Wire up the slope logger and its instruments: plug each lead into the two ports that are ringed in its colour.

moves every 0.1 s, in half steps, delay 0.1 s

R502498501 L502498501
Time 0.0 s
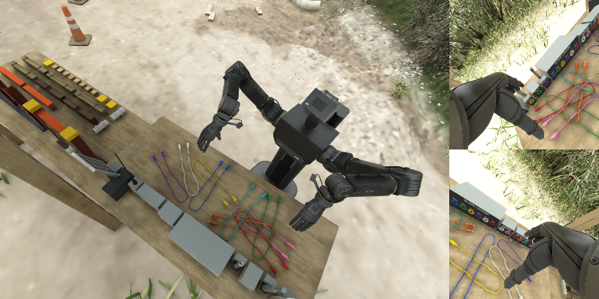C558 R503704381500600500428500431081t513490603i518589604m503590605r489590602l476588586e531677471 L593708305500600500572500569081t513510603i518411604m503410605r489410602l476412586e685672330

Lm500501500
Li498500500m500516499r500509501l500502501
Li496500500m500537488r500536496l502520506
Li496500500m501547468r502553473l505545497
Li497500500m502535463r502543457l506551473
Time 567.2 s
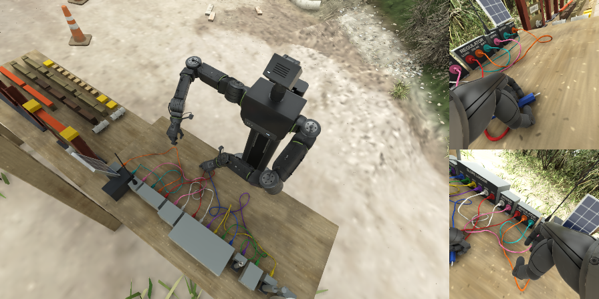C558 R458753414523597488452500412015t514520590i514559592m506537562r492534555l482533550e474706514 L497796401488594533594500534009t514476590i515446592m506464562r491466556l482467550e574724346

Lt500498500i500505500
Lt500498500i501505500
Lt500501500i500501500
Lt501492496i502508495m500500499r500500499l500500499
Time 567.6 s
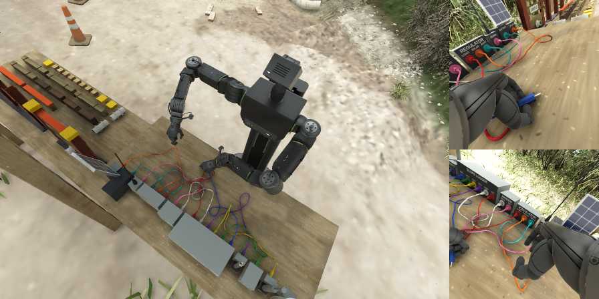C558 R458753414523597488452500412015t514520590i514559592m506537562r492534555l482533550e474706514 L497796401488594533594500534006t514475591i515450592m506464562r491466556l482467550e574724346

Lt502483491i503516489m500500497r500500497l500500498
Lt503477486i505520484
Lt503479487i504519486m500500497l501500498
Lt504478487i504520486m500500497r500500498l501500498
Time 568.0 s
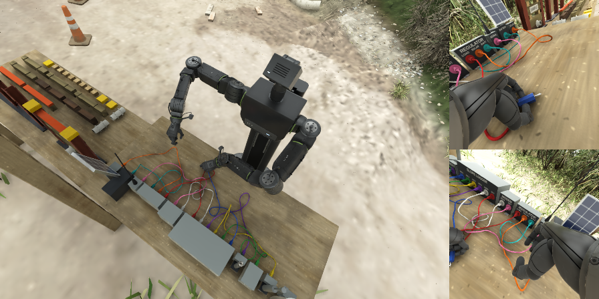C558 R458753414523597488452500412015t514520590i514559592m506537562r492534555l482533550e474706514 L497797401488594533594500534003t514473589i516451590m506464559r492466553l482467548e574724346

Lr500500498
Lm500500497r500500498l500500498
hold
Li505521485m500500497r500500498l500500498
hold
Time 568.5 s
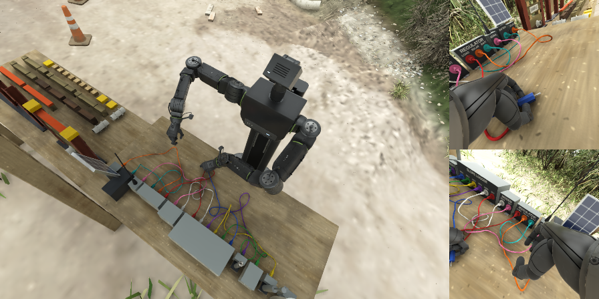C558 R458753414523597488452500412015t514520590i514559592m506537562r492534555l482533550e474706514 L497797401488594533594500534002t515472590i515451591m506464554r492466550l482467544e574724346

hold
Lm500499499r500499498l500499499
hold
L502494501
L502486501
L502474501
L503460500
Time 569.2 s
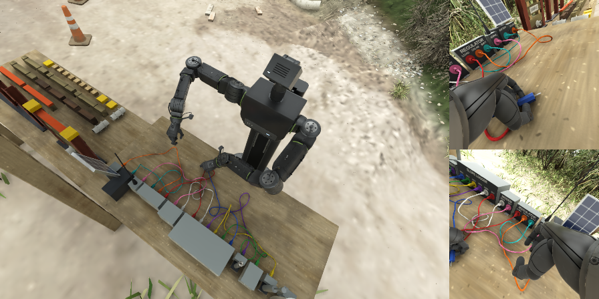C558 R458753414523597488452500412015t514520590i514559592m506537562r492534555l482533550e474706514 L497796401488594533594500534003t515472590i515451591m506463553r492466548l482466543e574723346

L503450500e495462490
L503442500e494454489
L503442503
L502448501
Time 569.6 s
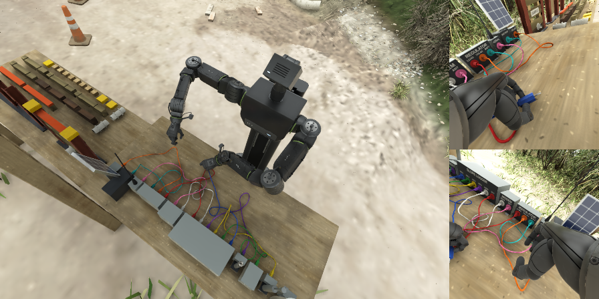C558 R458753414523597488452500412015t514520590i514559592m506537562r492534555l482533550e474705514 L497788401488594532594500534003t515472590i515451591m506463553r492466548l482466543e573717344

L503462503
L503478500
hold
hold
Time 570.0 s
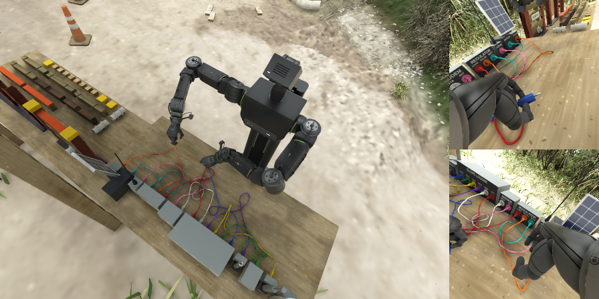C558 R458753414523597488452500412015t514520590i514559592m506537562r492534555l482533550e474706514 L497782401488594533594500534003t515472590i515451591m506463553r492466548l482466543e573714343

hold
hold
B500504500
B500517501
L506498500500500500500 B500533501
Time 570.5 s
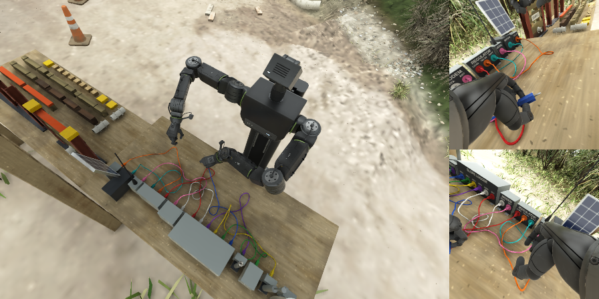C558 R458753414523596487452500412015t514520590i514559592m506537562r492534555l482533550e476706512 L498782401488594532594500534003t515472590i515451591m506463553r492466548l482466543e576714342

B500545502
B499546502
B499538502
B500522501
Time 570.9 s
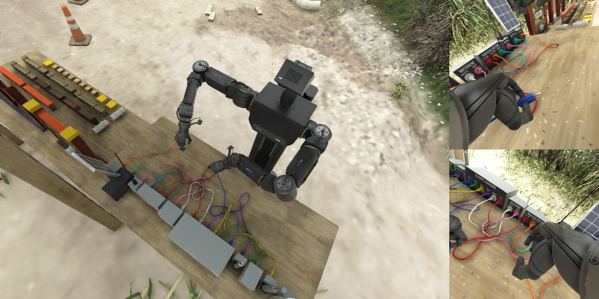C558 R475752402522597488452500412015t514520590i514559592m506537562r492534555l482533550e490706502 L514782389487594533594500535003t515472590i515451591m506463553r492466548l482466543e591714332

hold
hold
hold
hold
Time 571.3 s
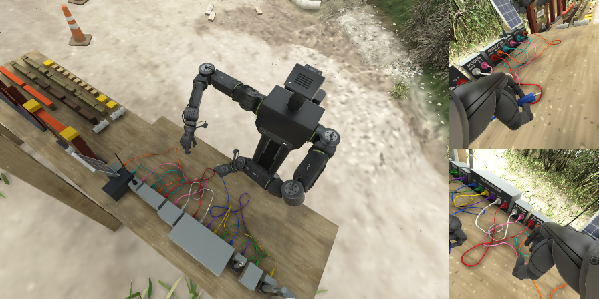C558 R476753402523596488452500412015t514520590i514559592m506537562r492534555l482533550e492706501 L515782389488594532594500535003t515472590i515451591m506463553r492466548l482466543e592714331

hold
hold
hold
hold
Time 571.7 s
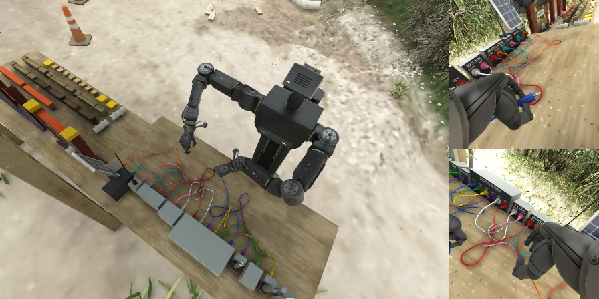C558 R477753401523597488452500412015t514520590i514559592m506537562r492534555l482533550e492706501 L516782388488594533594500535003t515472590i515451591m506463553r492466548l482466543e592714331

L514490483501492498500
L533480462500482497500
L556468432501468496500e558482458
L569460411502458494500e572472451
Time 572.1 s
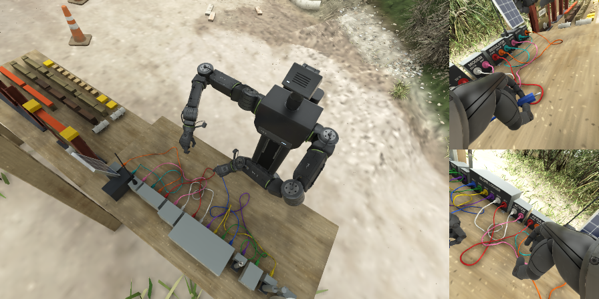C558 R476753402523596488452500412015t514520590i514559592m506537562r492534555l482533550e492706501 L518781385487594532592499539003t515472590i515451591m506463553r492466548l482466543e596713328

L576454397504452493500e586464447
L580452389504450493500e593464451
L581458385504450493500e600464455
L585468383505450491500e602466462
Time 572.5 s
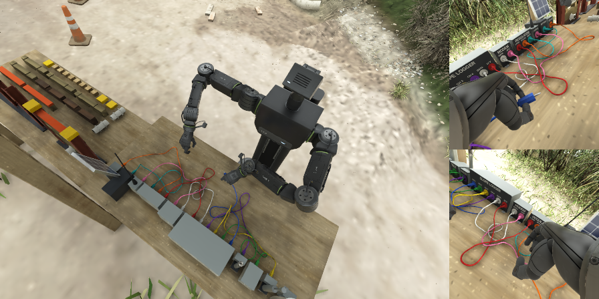C558 R476753402523596488452500412015t514520590i514559592m506537562r492534555l482533550e492706501 L529774369482594530579495561003t515472590i515451591m506463553r492466548l482466543e611708320

L587480382507448492500e608474467
L589488382507448492500e609482475
L591494383505448494500e611490482
L592498384505448494500e611488488
